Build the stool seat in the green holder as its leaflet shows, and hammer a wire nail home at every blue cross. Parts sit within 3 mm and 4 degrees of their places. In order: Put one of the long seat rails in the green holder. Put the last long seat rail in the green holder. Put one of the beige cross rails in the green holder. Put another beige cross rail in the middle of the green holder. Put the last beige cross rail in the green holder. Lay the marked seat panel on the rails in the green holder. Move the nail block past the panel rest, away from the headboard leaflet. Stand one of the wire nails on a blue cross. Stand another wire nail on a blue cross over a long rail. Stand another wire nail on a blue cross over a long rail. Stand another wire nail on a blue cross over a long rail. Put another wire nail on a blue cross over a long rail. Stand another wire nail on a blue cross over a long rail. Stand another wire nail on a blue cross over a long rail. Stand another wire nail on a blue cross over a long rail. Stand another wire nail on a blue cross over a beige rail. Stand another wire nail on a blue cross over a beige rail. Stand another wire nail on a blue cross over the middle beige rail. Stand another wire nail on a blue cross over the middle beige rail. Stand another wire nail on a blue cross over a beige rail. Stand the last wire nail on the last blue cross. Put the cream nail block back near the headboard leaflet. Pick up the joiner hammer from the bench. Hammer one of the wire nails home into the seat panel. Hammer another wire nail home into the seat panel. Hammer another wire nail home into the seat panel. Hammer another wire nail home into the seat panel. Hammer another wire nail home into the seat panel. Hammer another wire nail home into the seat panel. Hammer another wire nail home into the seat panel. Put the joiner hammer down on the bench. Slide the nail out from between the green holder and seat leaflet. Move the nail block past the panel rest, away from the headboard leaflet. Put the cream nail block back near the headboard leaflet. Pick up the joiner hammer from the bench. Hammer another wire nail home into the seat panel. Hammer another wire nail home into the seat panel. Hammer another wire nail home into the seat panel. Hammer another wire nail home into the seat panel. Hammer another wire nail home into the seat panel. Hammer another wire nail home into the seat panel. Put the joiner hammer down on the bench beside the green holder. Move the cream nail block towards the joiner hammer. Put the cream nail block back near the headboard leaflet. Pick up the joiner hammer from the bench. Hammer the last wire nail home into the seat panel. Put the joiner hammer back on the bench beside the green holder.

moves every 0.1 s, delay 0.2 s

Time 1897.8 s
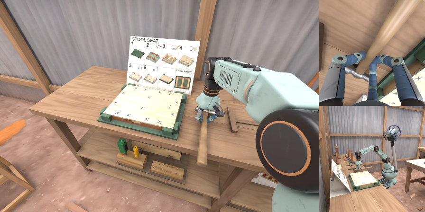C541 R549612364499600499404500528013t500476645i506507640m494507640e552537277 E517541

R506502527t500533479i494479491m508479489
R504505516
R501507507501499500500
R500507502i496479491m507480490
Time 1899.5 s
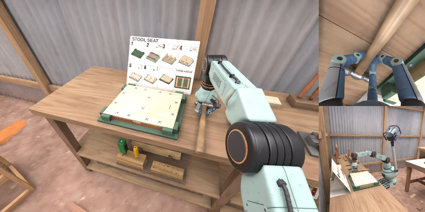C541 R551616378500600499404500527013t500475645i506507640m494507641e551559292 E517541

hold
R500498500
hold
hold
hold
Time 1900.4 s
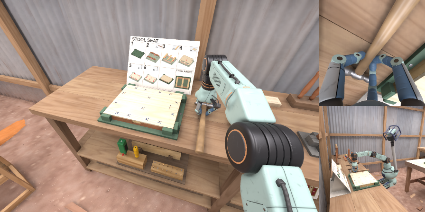C541 R551616378500600499404500527013t500475645i506507640m493507641e551560292 E517541

Rt500495500i505501500m495501500
Rt500486500i522510503m478509503
Rt500485501i528512505m472512504
Rt500493501i520509505m477510504
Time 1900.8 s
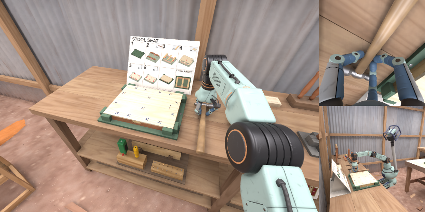C541 R551616378500600500404500527022t500470645i510509641m490509641e551560292 E517541

Rt500501500m490505502
Rt500504500m499501501
hold
hold
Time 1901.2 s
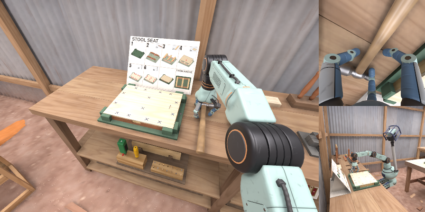C541 R551616378500600500404500527062t500461646i533519646m466520646e551559292 E517541

R500499499
R500493499
R500485497t500495500i505503500m495502500
R499478492t500483500i515509500m485508500
R497474484t500483500m485508500
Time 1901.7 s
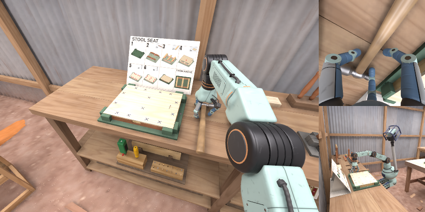C541 R551615378500600499404500527060t500462646i533519646m467519646e551559291 E517541

R496474474
R496477466
R496483468500500501500
R496488477
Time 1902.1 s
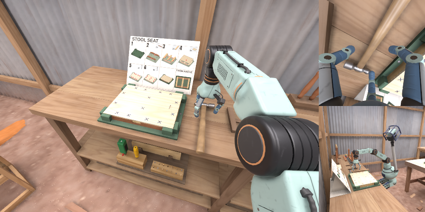C541 R550605371500600500404500527091t500446646i546527647m454526646e551547284 E517541

R498493488
hold
hold
hold
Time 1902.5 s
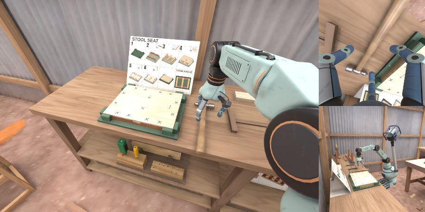C541 R549599361500600500404500527094t500445646i548528646m452527646e552533274 E517541

hold
hold
R500498500
R500495500e499496499
R500490499e499491499
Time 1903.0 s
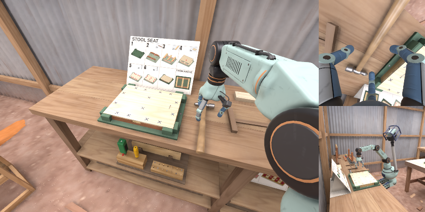C541 R549599361499600500404500527094t500445646i548528646m452527646e552534274 E517541

R500485499e499487499
R500481500e498485499
R500478500e498482499
R499475500e498481499
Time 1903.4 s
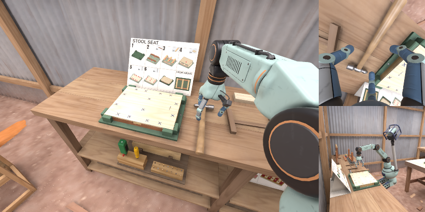C541 R549599361499600500404500527094t500445646i548528646m452527646e552533274 E517541

R500471500e498480499
R500473500e498480499
R500476500e498480499
R500478501e498480499
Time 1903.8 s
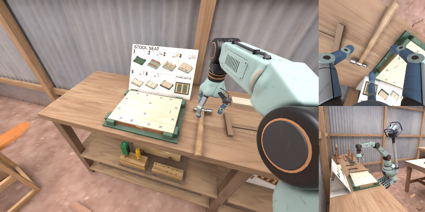C541 R550598364500600500404500527094t500445646i548528646m452527646e552535277 E517541

R501478501e499480500
R501478500e499480500
R500478500e499479499
R500479501e499480500
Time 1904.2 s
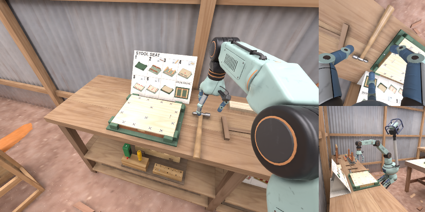C541 R551598368500600500404500527094t500445646i548528646m452527646e552539281 E517541

R500479501e499480500
R500478501e499479500
R500478501e499479500
R500478501e500479500
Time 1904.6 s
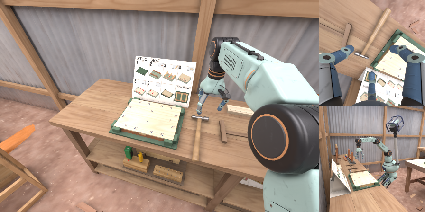C541 R552599370499600500404500527094t500445646i548528646m452527646e553540284 E517541

R500478501e500478500
R500478500e500477499
R501477500e500476499
R501478501e500476499
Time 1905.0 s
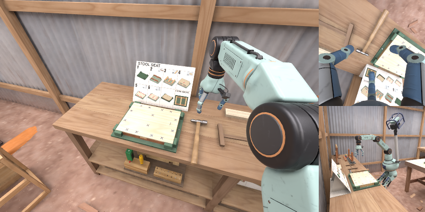C541 R552598372500600500404500527094t500445646i548528646m452527646e553540285 E517541

R500476501e500474500
R500477501e500473499
R500477500e500471499
R500477500501500500500e500469499
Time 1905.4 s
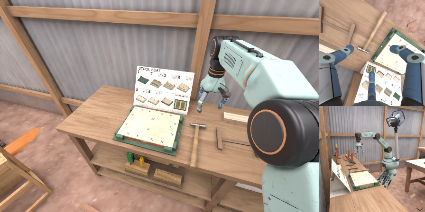C541 R552598372500600500404500527094t500445646i548528646m452527646e553539286 E517541

R500479500e500470499
R500481500e500472500
R500484500e500471501
R500490500499500500500e500472501
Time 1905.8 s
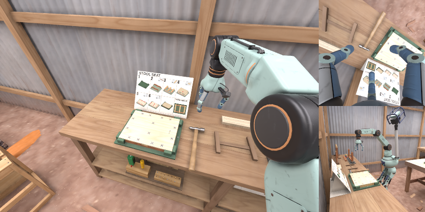C541 R553598373500600501404499527094t500445646i548528646m452527646e553537286 E517541

R499493499e500481501
R499499499e500493500
hold
hold
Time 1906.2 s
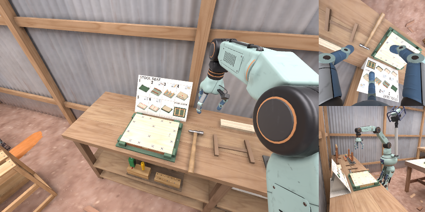C541 R553601373500600500404500527094t500445646i548528646m452527646e554533286 E517541

R500497500
hold
hold
E486504
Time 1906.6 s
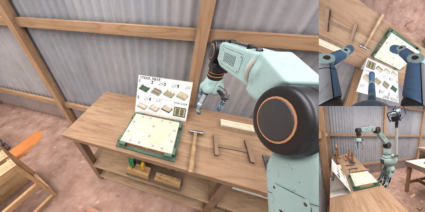C540 R552601373500600500404500527094t500445646i548528646m452527646e554534287 E517541

E458513
E425523
E401530
E396532
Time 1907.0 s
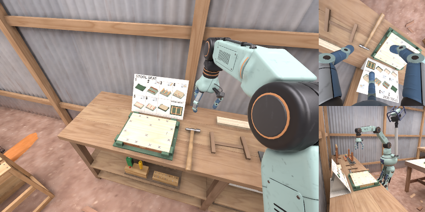C542 R544601376500600500402500521094t500445646i548528646m452527646e550533290 E513542

E412527
E443517
hold
hold
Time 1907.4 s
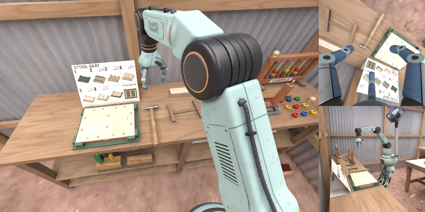C549 R481599383500600500402500480094t500445646i548528646m452527646e522531307 E489549

hold
hold
hold
hold
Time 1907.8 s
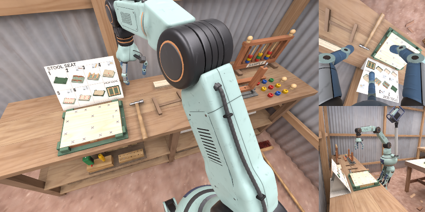C551 R467598381500600500404500470094t500445646i548528646m452527646e515530309 E484551

B501500500
B509496500
B523490500
B536485501
B544482501
B545482501
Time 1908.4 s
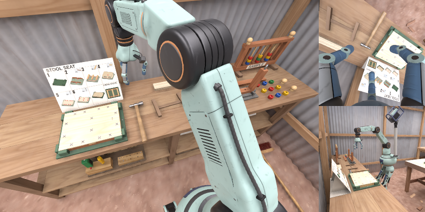C550 R467597382500600500404500470094t500445646i548528646m452527646e515530308 E484551

B538485501
R500499498 B523490500
B508496500
hold
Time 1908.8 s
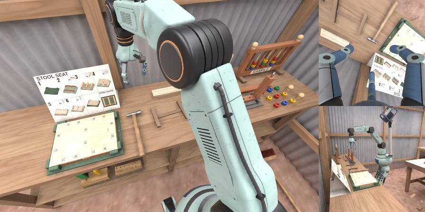C551 R467599381500600499404500470094t500445646i548528646m452527646e514530306 E484551

B499501500
B501500500
B504499500
B505498500
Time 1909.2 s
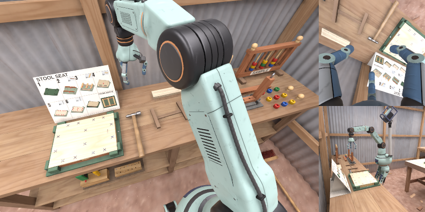C550 R467598381500600500404500470094t500445646i548528646m452527646e515530310 E484551

B505498500
B506497500
B506497500
B507497500
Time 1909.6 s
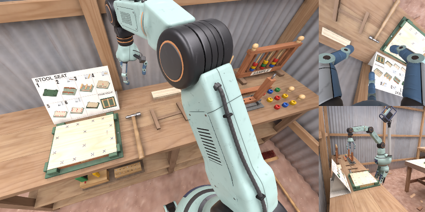C551 R467598381500600500404500470094t500445646i548528646m452527646e515530309 E484551

B508497500
B508497500
B508497500
B509496500
